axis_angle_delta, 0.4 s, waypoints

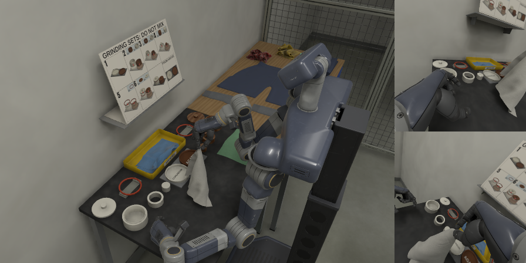R 385 116 300, 14 23 -96, 86 45 23, 0, tips 15 31 124, 18 46 124, 7 44 67, -10 42 60, -21 41 54. L 368 367 99, 10 -76 -64, -99 0 -15, 40, tips 15 -9 124, 15 -84 125, 7 -44 74, -10 -40 66, -21 -39 59. Base. Camera -92 982 1170, 38 -68 -63, -87 -49 1

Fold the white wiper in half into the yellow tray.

right position: -0.1 -0.3 1.7; rotation: 0.03 0.02 1.00 11.8; thumb: 0.1 0.4 -0.1; index: 0.0 -0.3 -0.1; middle: 0.0 0.0 0.0; ring: 0.0 0.0 0.0; little: 0.0 0.0 -0.1
left gripper: 3.9; thumb: -0.1 0.0 0.0; index: -0.1 0.1 0.0; middle: 0.0 0.0 0.0; ring: 0.0 0.0 0.0; little: 0.0 0.0 0.0
base: 0.0 0.0 0.0
